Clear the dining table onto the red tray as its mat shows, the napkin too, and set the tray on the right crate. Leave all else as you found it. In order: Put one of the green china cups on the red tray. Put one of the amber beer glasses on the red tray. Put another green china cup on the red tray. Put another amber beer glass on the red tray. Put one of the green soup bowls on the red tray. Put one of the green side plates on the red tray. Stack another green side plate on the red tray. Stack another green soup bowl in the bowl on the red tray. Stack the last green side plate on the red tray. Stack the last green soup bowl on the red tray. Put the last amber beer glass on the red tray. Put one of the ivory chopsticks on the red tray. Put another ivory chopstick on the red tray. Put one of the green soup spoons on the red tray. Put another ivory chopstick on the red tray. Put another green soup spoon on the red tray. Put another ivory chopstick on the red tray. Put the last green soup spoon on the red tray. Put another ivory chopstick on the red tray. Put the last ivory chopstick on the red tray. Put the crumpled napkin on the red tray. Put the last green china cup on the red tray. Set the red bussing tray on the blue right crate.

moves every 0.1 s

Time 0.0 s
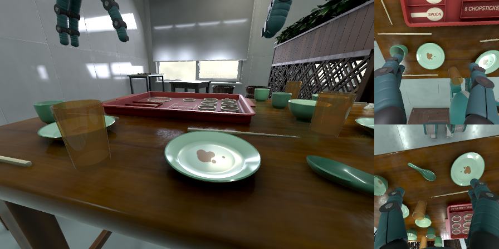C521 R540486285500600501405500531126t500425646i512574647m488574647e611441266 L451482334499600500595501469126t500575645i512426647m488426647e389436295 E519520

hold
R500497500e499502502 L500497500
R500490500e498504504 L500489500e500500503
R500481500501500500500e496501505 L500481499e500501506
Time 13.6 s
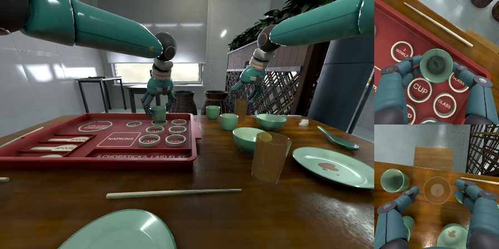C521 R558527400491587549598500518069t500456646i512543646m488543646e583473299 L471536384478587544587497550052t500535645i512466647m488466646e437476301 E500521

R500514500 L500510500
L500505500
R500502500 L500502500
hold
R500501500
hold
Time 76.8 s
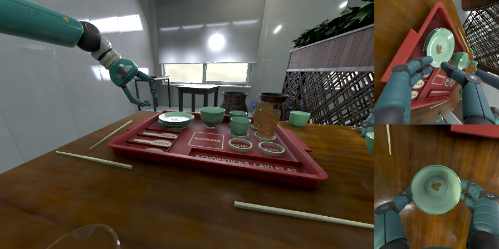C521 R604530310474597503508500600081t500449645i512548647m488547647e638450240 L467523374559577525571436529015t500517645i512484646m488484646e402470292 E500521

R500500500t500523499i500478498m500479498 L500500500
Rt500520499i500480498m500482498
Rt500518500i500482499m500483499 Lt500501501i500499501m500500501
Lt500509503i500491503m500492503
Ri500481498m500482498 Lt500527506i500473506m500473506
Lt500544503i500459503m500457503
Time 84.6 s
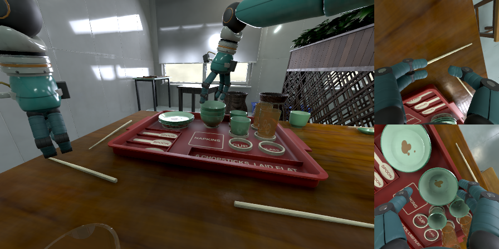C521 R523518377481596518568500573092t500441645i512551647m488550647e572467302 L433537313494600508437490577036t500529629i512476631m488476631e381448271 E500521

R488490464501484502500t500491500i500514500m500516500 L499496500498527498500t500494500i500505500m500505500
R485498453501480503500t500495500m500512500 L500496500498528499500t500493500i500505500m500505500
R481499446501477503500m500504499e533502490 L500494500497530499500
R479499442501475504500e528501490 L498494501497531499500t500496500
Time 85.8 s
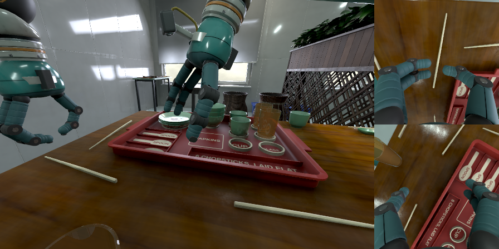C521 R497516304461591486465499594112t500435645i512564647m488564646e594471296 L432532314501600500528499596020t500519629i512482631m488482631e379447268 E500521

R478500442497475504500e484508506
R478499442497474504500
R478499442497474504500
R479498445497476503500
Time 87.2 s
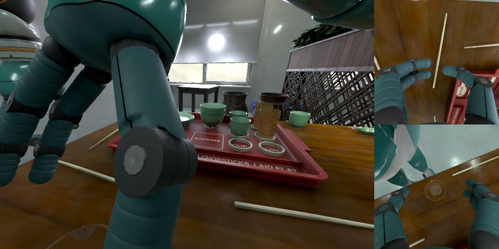C521 R483516262471586459418500557112t500435645i512564647m488564646e572479301 L432532314501600500527499596020t500519629i512482631m488482631e379447268 E500521

R500502500t500511500i500492500m500491500 L505509498500501500500
R501505500t500515500i500488500m500487500 L511519497500503500500
R501506500t500513500i500488500m500487500 L517528496500505500500
R501506500i500488500m500487500 L519532495500505500500e513512519
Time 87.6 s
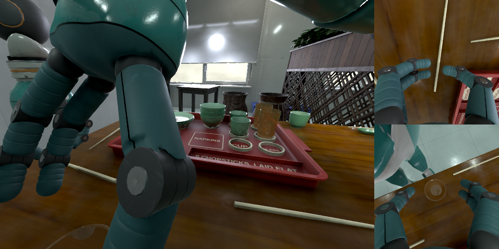C521 R483518262471586459418500557087t500448645i512553647m488551646e572480301 L437542312501600500532500595020t500519629i512482631m488482631e381451272 E500521

R501506500i500489500m500494500e501500500 L516529496500504500500
R501506500t500502500i500495500m500494500 L511523497500503500500
R501505500t500505500i500495500m500496500 L506517498500502500500
R501507500t500499500 L502513499
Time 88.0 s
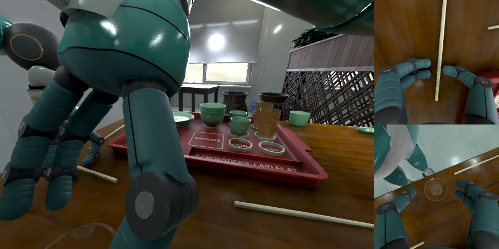C521 R484520262471586459418500557076t500451646i512545647m488544646e573480301 L441551311500600500536500593020t500519629i512482631m488482631e386455278 E500521

R501513500t500512500i500487499m500487500 L500506500
R501518500t500503500i500499500m500499500
R500517500t500504500
R500512501
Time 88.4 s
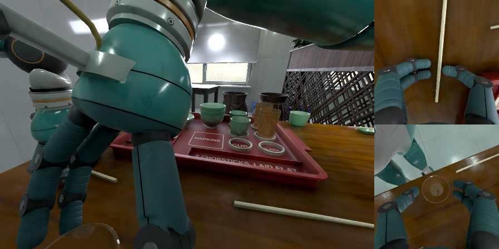C521 R484527262471586459418500557068t500456646i512542647m488541646e574484300 L441551311500600500536500593020t500519629i512482630m488482630e386456278 E500521

R500507500
hold
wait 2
Rt500508500i500492500m500491500 L500501501t500495500i500504500m500505500
R500501501t500512500i500488500m500488500 L500500501
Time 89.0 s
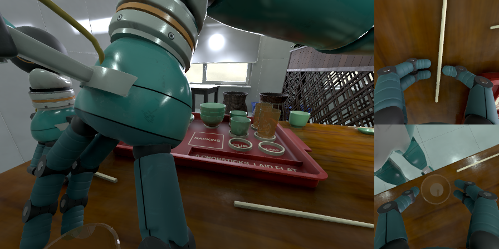C521 R484528262471586459418500557067t500457646i512542647m488541646e574485300 L441551311500600500536500593019t500519629i512482630m488483630e386456278 E500521

Rt500512500i500488500 Li500504500
R500501500t500508498i500493499 Lt500497500i500504500m500505500
R500501500t500518495i500487497m500487497 Lt500497500i500504500m500505500
R500500500t500523493i500483496m500484496 Li500504500
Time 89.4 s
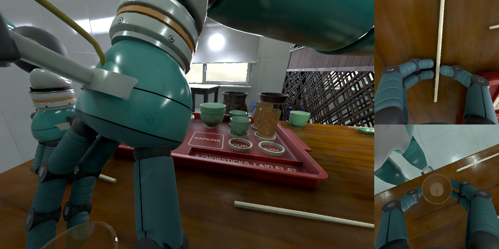C521 R484528262471586459418500557048t500467645i512533646m488531646e574485300 L441551311500600500536500593008t500514629i512487630m488489630e386456278 E500521

R500490500t500521494i500483496 Lt500497500i500504500m500505500
R502478502500501500500t500523493i500480495m500482496 Lt500496500i500504500m500505500
R512473511500505500500t500521494i500481496m500483496 Lt500501500i500504500m500499500
R524475520500511500500i500482496m500484497 Li500504501m500499500
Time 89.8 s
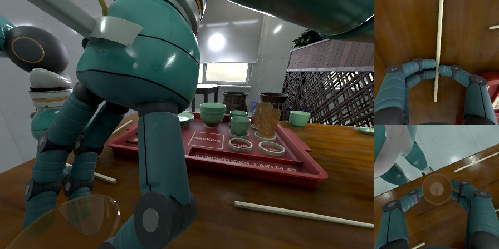C521 R486521264470587460420500560046t500468645i512532646m488530646e577481300 L441551311500600500536500593003t500512630i512491630m488492631e386455278 E500521

R537483530500516500500t500519495i500483496m500485497 Lt500499499i500499500m500501499
R546493537500518499500m500486497 L500500500t500496498i500500499m500504499
R549498540499519499500t500518496i500484497 Lt500495498i500500499
R549498541499519500500t500517496i500485497m500487497
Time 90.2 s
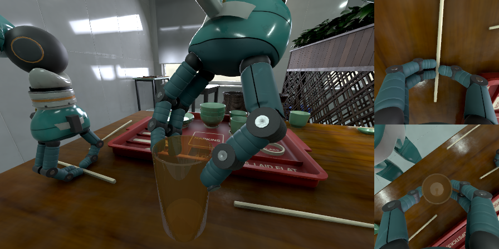C521 R504516280461587469438500579046t500468645i512532646m488530646e601476292 L441551311500600500536500593002t500511629i512492630m488492631e386455278 E500521

R549498541500519500500e549486466 L500496500t500497499i500502499
R549498540500519499500t500517496m500488497e543484466 L500491500
R549498540500519499500t500516496i500486497e534485468 L500488500
R549499540500518500500e529487469 L501487499m500503498
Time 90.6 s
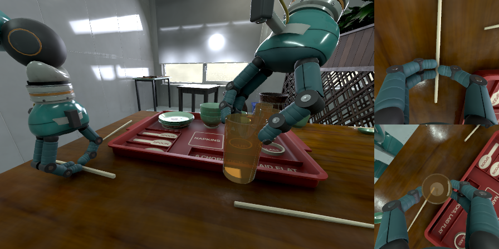C521 R523515296454586480460500592047t500468645i512532646m488530646e620470277 L441549311500600500536500593001t500511629i512492630m488493631e385454277 E500521

R549498540501519500500 L506478501500498500500
R547499538501518499500 L514472502500496500500
R539498531500514499500 L531475504500493500500
R529499523500510499500 L548481506499491500500
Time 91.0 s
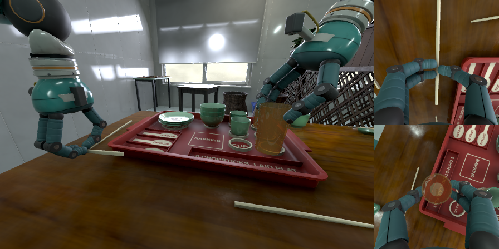C521 R545514314450586494488500599047t500468645i512532646m488530646e628466267 L449538312501600500530499595001t500511629i512493630m488493630e388450279 E500521

R515500513500506500500 L555484507499490500500e541494531
R504500504 L555485506500490500500e543492528
L554485506500490500500
L554485506500489500500
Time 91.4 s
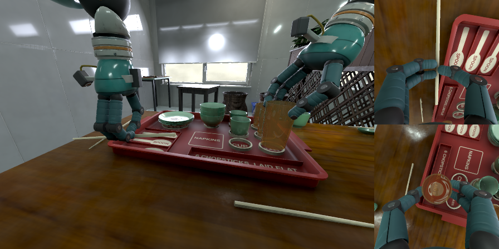C521 R549514318450586496493500600047t500468645i512532646m488530646e629465265 L472531315500600500515500599001t500511629i512493630m488493630e406447292 E500521

L554484507500489499500
L551487506500491499500
L538497504500494500500
L523506503500496500500
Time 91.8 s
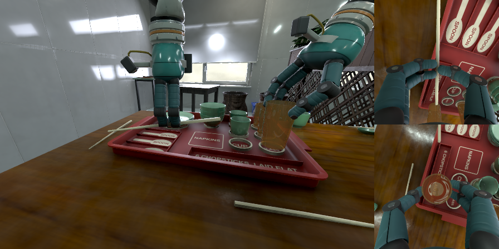C521 R549514318450586497493500600047t500468645i512532646m488530646e629465265 L493526318500600500502500600001t500511629i512493630m488493630e425447299 E500521

L510507502
hold
hold
hold
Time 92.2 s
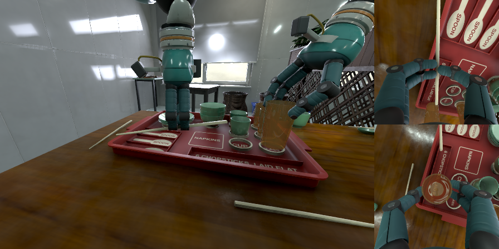C521 R549514318450586497493500600047t500468645i512532646m488530646e629465265 L496528319500600500500500600001t500511629i512493630m488493630e427448299 E500521

B500499495
B499495482
B498491464
B497487449
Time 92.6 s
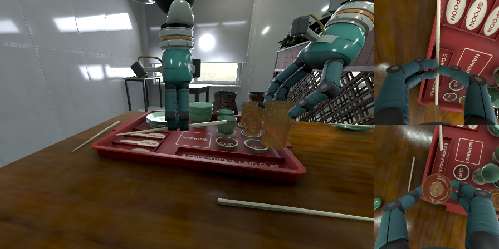C521 R549514318450587497493500600047t500468645i512532646m488530646e627465268 L496528319501600500500500600001t500511629i512493630m488493630e425448298 E500521

B496485441
B496486441
R500499500 B496488449
B498491463
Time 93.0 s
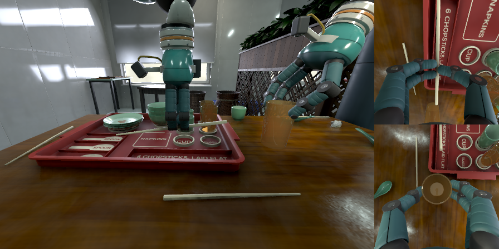C521 R549514318450586497493500600047t500468645i512532646m488530646e628465267 L496528319500600500500500600001t500511629i512493630m488493630e425448298 E500521

B499495481
hold
hold
hold
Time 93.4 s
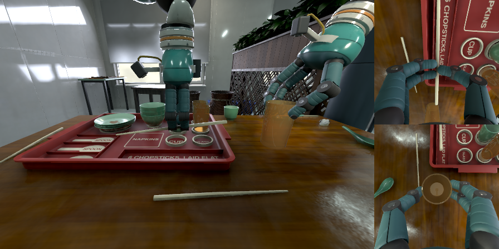C521 R549514318450586497493500600047t500468645i512532646m488530646e630465265 L496528319500600500500500600001t500511629i512493630m488493630e427448299 E500521

hold
hold
L500510501495500496500
L500522502489500492500
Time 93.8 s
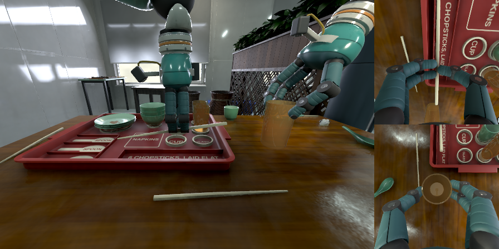C521 R549514318450586497493500600047t500468645i512532646m488530646e629465265 L496531319504600495500505600001t500511629i512493630m488493630e426450300 E500521

L499528502486499490500
L500528502487499489500i500501501m500504498
L499523501492500493500
L498516500497500497500
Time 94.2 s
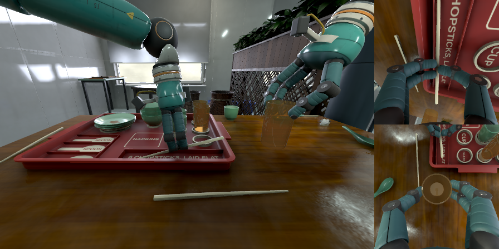C521 R549514318450586497493500600047t500468645i512532646m488530646e629465265 L496542319516596479501521598001t500511630i512493631m488493630e423463300 E500521

L495509499
L492504500
L494501500
hold
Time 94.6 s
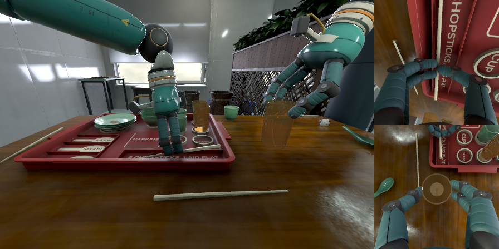C521 R549514318450586497493500600047t500468645i512532646m488530646e629465265 L494544319517596479501521598001t500511630i512493631m488493630e421465299 E500521

hold
hold
R487499508500508500500 L500499500t500498499m500502499
R474498518500517500500 Lt500500499m500501500
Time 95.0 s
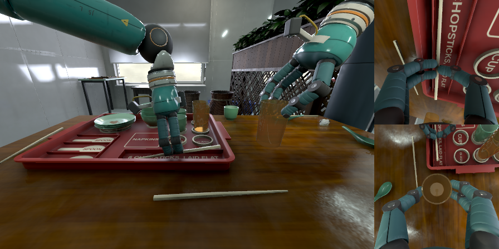C521 R545514320450586501502500600047t500468645i512532646m488530646e628466266 L494543319517596479501521598001t500511630i512493631m488493630e420464299 E500521

R462498526500525500500 L500499501t500502500i500498500m500498500
R455498531500530500500 L500498501t500503500i500497500m500497500
R451497533501532500500 L500498500t500505500i500494500m500494500
R450497534501532500500 L499497500i500494500m500494500
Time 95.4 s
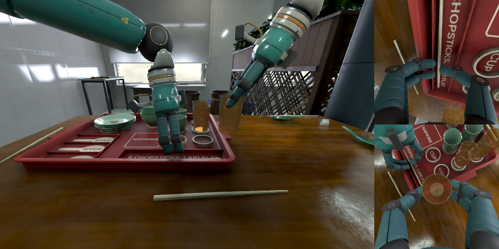C521 R528513332454587519539500592047t500468645i512532646m488530646e617469280 L494543319517596479501521598006t500514630i512490631m488491630e421464299 E500521

R454500531501531500500 L494488501501503501500t500502500i500495500m500495500
R461503526500527500500e459501530 L485479504501507501500
R477505516500516500500 L467483510502514501500
R492507506501506500500 L449493514503520502500
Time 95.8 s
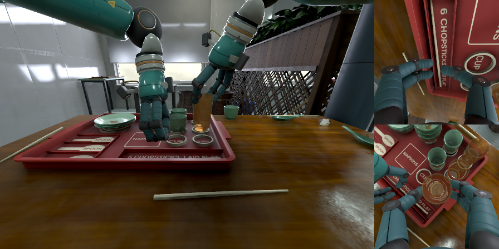C521 R512514344465587535570500571047t500468645i512532646m488530646e601470292 L483536322512597479516519597013t500516629i512486631m488486630e416460298 E500521

R500506501 L442497516504522502500e470493487
R501503499 L441498516504523502500e473492487
L440498517504523502500
R500501500 L440498517505523501500
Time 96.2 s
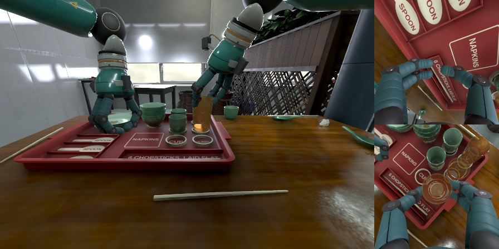C521 R512516344465586536571500571047t500468645i512532646m488530646e601471292 L456535329503598483548514587013t500516629i512485631m488486630e403458292 E500521

L441497517505523500500
L441497517505523500500
L441498516504523501500
L440497516504523500500
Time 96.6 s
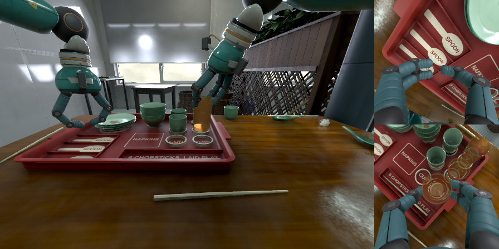C521 R512516344465586536571500571047t500468645i512532646m488530646e601471292 L430534336498599489574509566013t500516629i512485631m488486630e392457284 E500521

L440497517505523499500e481496483
L440497517505523499500
L441497517505523499500
L441498516504523499500
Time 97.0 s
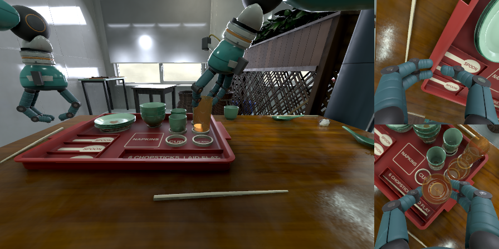C521 R512516344465586536571500571047t500468645i512532646m488530646e601471292 L404533343498600496593503538013t500516629i512485631m488486630e384457277 E500521

L445498515504522498500
L451498513503519498500
L467498509502513499500
L485500505501507500500
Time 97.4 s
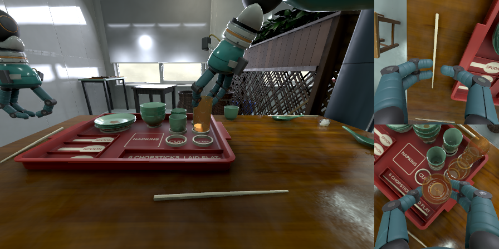C521 R512516344465586536571500571047t500468645i512532646m488530646e601471292 L386532348501600499599499515013t500516629i512485631m488486630e383459275 E500521

L495500503
L497500501
hold
hold
hold
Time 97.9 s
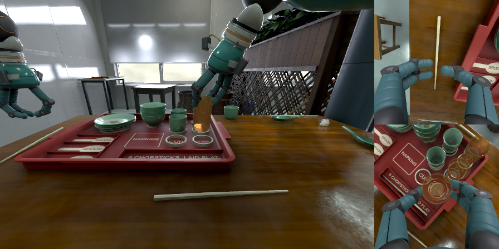C521 R512516344465586536571500571047t500468645i512532646m488530646e601471292 L385532348500600500599500514013t500516629i512485631m488486630e383460276 E500521

R502508499 L501509498t500504500i500497500m500496500
R504517499 L501520497
R504521499 L501529495t500503500i500497500
R503518499 L502532495
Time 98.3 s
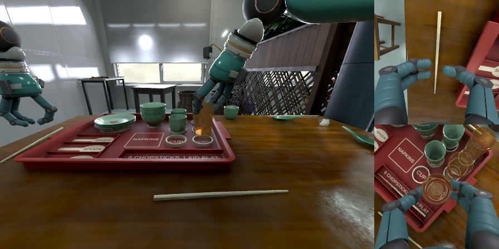C521 R514522344465586536571500571047t500468645i512532646m488530646e602474291 L385540347500600499599500514019t500519629i512483631m488482630e382463275 E500521

R501515499 L501530496
R500511500 L501524497e501508500
L500516498e501504500
L500511499e501504500
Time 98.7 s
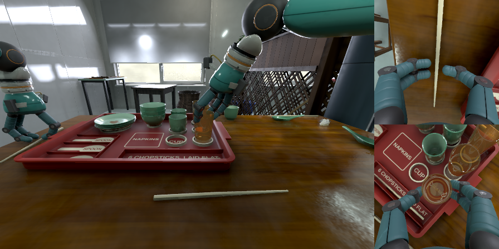C521 R514527344465586536571500571047t500468645i512532646m488530646e602477291 L385550346500600500599500514020t500519629i512482631m488482631e383467276 E500521

L500506500e501502500
hold
L500503500500500500500
Lm500500501
R500500500
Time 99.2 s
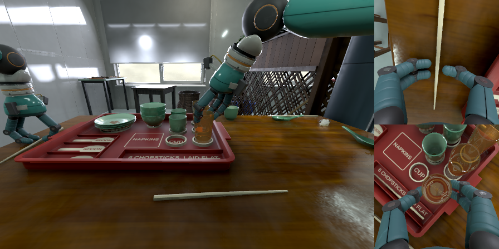C521 R514527344465586536571500571047t500468645i512532646m488530646e602477291 L385551346500600500599500514020t500519629i512483630m488482630e383467276 E500521

Li500499501
Rt500508499i500493499m500494499 L501502500t500495501i500504501m500504501
Rt500501500i500499500m500499500 L501501500
Rt500499500i500502500m500502500 L500500500i500505500m500505500
R500499501t500498500i500503500m500503500 Lt500496500i500505500m500505500
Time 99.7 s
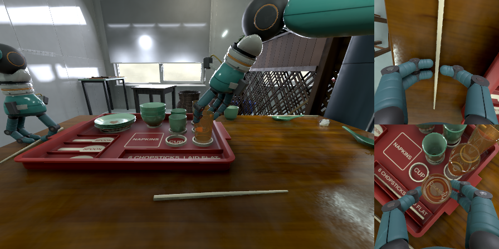C521 R514527344465586536571500571050t500465646i512534647m488532646e602477291 L385551346500600500599500514011t500514630i512487631m488486630e383467276 E500521

R500492500t500497500i500504500m500504500 Li500505500m500505500
R500480500t500492500i500508500m500509500 Lt500497500i500505500m500505500
R500473501t500490500i500509500m500511500 Lt500497500i500505500m500505500
R500471501 Lt500496500i500505500m500505500
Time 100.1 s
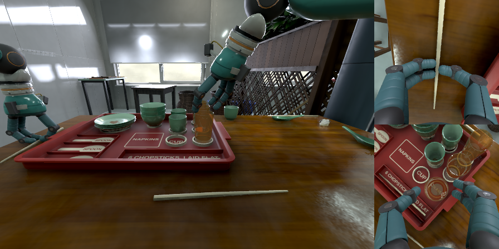C521 R514518344465586536571500571066t500457646i512541647m488541646e602473291 L385551346500600500599500514003t500512630i512491631m488491631e383467276 E500521

R500478500t500496500 Lt500501500i500501500m500501500
R499490500e499491501 Lt500499498i500501499m500501499
Lt500498497i500502498m500502498
R500500501
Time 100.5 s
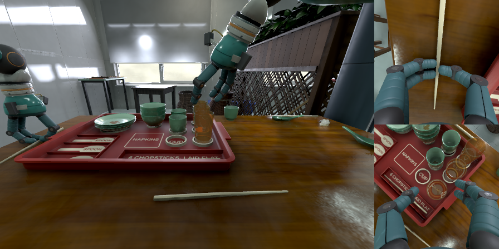C521 R514514344465586536571500571071t500455646i512544646m488544646e602469292 L385551346500600500599500514002t500512629i512492630m488492630e383467276 E500521

Lt500496499i500503499
hold
L501498500t500497499
L500494500
L500491501
